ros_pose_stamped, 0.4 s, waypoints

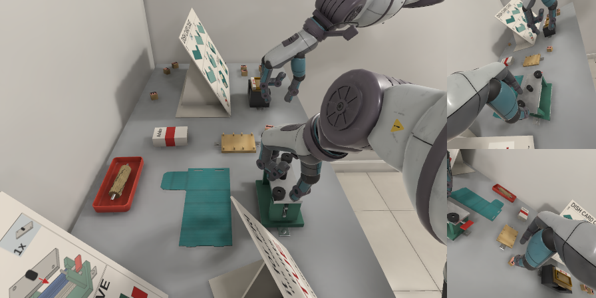R 747 -79 145, 0 0 -100, 93 36 0, 19, tips 21 30 153, 23 85 155, 8 54 93. L 673 211 114, -1 -2 -100, -83 55 -1, 25, tips 22 -27 152, 23 -89 156, 9 -55 93. Camera 652 580 482, 28 -73 -63, -93 -36 -1
right_pose: {position: {x: 0.7474, y: -0.0785, z: 0.1455}, orientation: {x: 0.567, y: 0.823, z: -0.001, w: 0.001}}
right_gripper: {position: 0.0188}
right_thumb: {thumb_x: 0.0212, thumb_y: 0.0304, thumb_z: 0.1532}
right_index: {index_x: 0.0229, index_y: 0.0852, index_z: 0.1548}
right_middle: {middle_x: 0.0084, middle_y: 0.0540, middle_z: 0.0925}
left_pose: {position: {x: 0.6728, y: 0.2106, z: 0.1141}, orientation: {x: 0.472, y: -0.881, z: 0.007, w: 0.007}}
left_gripper: {position: 0.0246}
left_thumb: {thumb_x: 0.0216, thumb_y: -0.0270, thumb_z: 0.1525}
left_index: {index_x: 0.0227, index_y: -0.0893, index_z: 0.1559}
left_middle: {middle_x: 0.0086, middle_y: -0.0547, middle_z: 0.0926}

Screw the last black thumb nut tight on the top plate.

right_pose: {position: {x: 0.7474, y: -0.0783, z: 0.1454}, orientation: {x: 0.567, y: 0.823, z: -0.001, w: 0.001}}
right_gripper: {position: 0.0187}
right_thumb: {thumb_x: 0.0212, thumb_y: 0.0305, thumb_z: 0.1532}
right_index: {index_x: 0.0226, index_y: 0.0855, index_z: 0.1548}
right_middle: {middle_x: 0.0086, middle_y: 0.0545, middle_z: 0.0922}
left_pose: {position: {x: 0.6765, y: 0.2202, z: 0.1108}, orientation: {x: 0.529, y: -0.849, z: -0.003, w: 0.004}}
left_gripper: {position: 0.0222}
left_thumb: {thumb_x: 0.0213, thumb_y: -0.0282, thumb_z: 0.1524}
left_index: {index_x: 0.0224, index_y: -0.0877, index_z: 0.1549}
left_middle: {middle_x: 0.0086, middle_y: -0.0550, middle_z: 0.0929}
